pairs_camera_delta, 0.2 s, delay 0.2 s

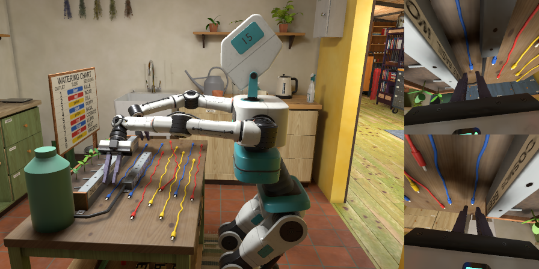R -323 19 1812, 4 51 86, -100 -4 7, 24. L -357 180 1231, -5 88 -48, 100 4 -3, 25. Base. Camera 570, 1 -96 -27

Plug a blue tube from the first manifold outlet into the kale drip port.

R: position x=+0 y=+6 z=+3 rotation rx=+0.6 ry=-0.7 rz=-1.0 | L: position x=+0 y=+7 z=+2 rotation rx=-0.8 ry=+1.0 rz=-0.3 | base forward=+0 left=+0 turn_left=+0.0
